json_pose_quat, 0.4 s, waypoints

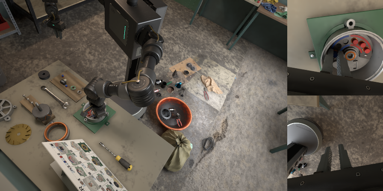R 418 -322 122, 0 0 -100, 60 -80 0, 18. L 463 348 44, 1 0 -100, -3 -100 0, 11. Base. Camera 646 783 973, -45 -37 -81, -80 58 18
{"right": {"position": [0.418, -0.322, 0.122], "rotation": [0.001, 0.949, 0.314, 0.000], "gripper": 0.018}, "left": {"position": [0.463, 0.348, 0.044], "rotation": [0.001, 1.000, -0.013, 0.005], "gripper": 0.011}, "base": [0.000, 0.000, 0.000]}

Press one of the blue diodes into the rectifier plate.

{"right": {"position": [0.418, -0.323, 0.122]}, "left": {"position": [0.463, 0.348, 0.029], "rotation": [0.002, 1.000, -0.013, 0.004], "gripper": 0.000}}
